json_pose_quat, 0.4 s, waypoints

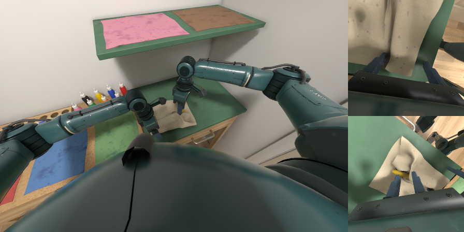R 445 -132 866, -10 7 -99, -80 58 12, 31. L 393 2 818, -1 -22 -98, -99 -17 4, 98. Base. Head -13 54. Camera 100 -16 1308, 57 -13 -81, -22 -97 0
{"right": {"position": [0.445, -0.132, 0.866], "rotation": [0.027, 0.452, -0.890, -0.055], "gripper": 0.031}, "left": {"position": [0.393, 0.002, 0.818], "rotation": [0.086, 0.761, -0.640, 0.068], "gripper": 0.098}, "base": [0.000, 0.000, 0.000], "head": [-0.226, 0.945]}

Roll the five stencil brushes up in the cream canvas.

{"right": {"position": [0.453, -0.134, 0.868], "rotation": [0.038, 0.566, -0.820, -0.070]}, "left": {"position": [0.393, 0.003, 0.816], "rotation": [0.089, 0.761, -0.639, 0.064]}}
